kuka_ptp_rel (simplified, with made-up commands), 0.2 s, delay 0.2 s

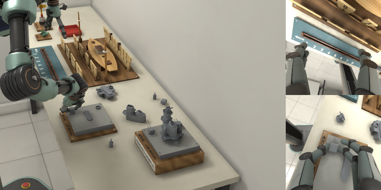R joints -48 41 119 66 -45 1, 238 -234 66, 25 56 -79, 97 -11 23, 21, tips 0 -17 146, 12 27 147, -12 15 148. L joints 24 3 91 3 -115 90, 529 257 181, 0 0 -100, 0 -100 0, 126, tips 0 75 145, 12 -74 147, -12 -74 147. Torso joints 837. Base. Camera -644 -1495 1041, 62 59 -52, 69 -72 1

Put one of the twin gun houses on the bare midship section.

R: PTP_REL {A1 0.15, A2 -0.58, A3 -0.47, A4 0.00, A5 -0.19, A6 -0.66}
R: GRIP(5.8)
R: SET_thumb({thumb_x 0.0, thumb_y -4.9, thumb_z 1.7})
R: SET_middle({middle_x 0.0, middle_y 6.1, middle_z 2.4})
L: PTP_REL {A1 0.03, A2 -0.02, A3 -0.05, A4 -0.02, A5 0.01, A6 -0.01}
